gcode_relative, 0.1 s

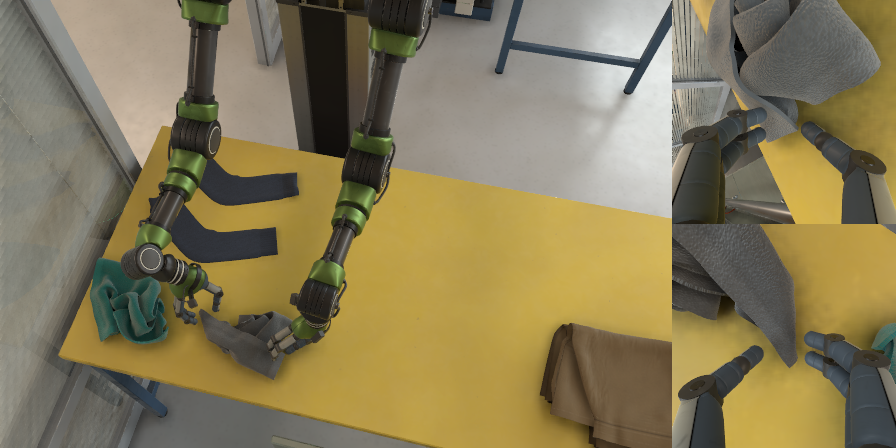R 685 -125 828, 27 21 -94, 62 -78 0, 42, tips 0 -30 146, 12 29 146, -12 29 147. L 734 95 833, 46 -53 -71, -47 54 -70, 35, tips 0 27 145, 12 -26 146, -12 -26 147. Base. Camera 1138 381 2328, -45 -15 -88, -25 97 -3

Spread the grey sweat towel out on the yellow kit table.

T1 G91 G1 X-0.5 Y-0.1 Z-1.7 A0.0 B0.0 C0.0 S41.5
T2 G91 G1 X2.7 Y-2.9 Z-0.2 A0.0 B0.0 C0.0 S35.1
